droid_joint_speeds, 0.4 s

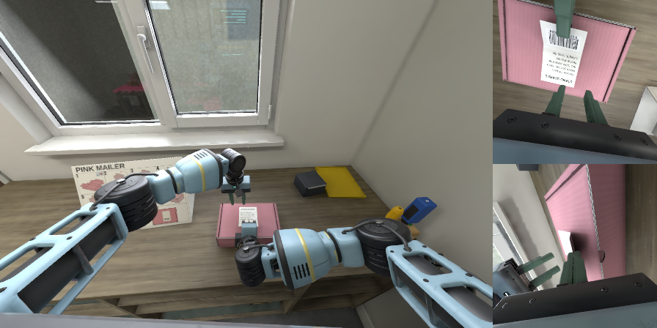R joints 71 13 -107 102 -1 -86 15, 454 7 102, 83 5 -56, -56 -2 -83, 0. L joints 83 8 -86 54 79 -80 48, 553 52 123, -5 -6 -100, -4 100 -6, 36. Torso joints 503. Base. Camera 119 3 679, 78 3 -63, 3 -100 0

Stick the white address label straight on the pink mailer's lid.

[-0.01, 0.00, 0.00, -0.02, -0.01, 0.01, 0.00, 1.00, -0.08, -0.42, -0.06, -0.52, -0.08, 0.01, -0.06, 0.67, 0.000, 0.000, 0.000, 0.000]
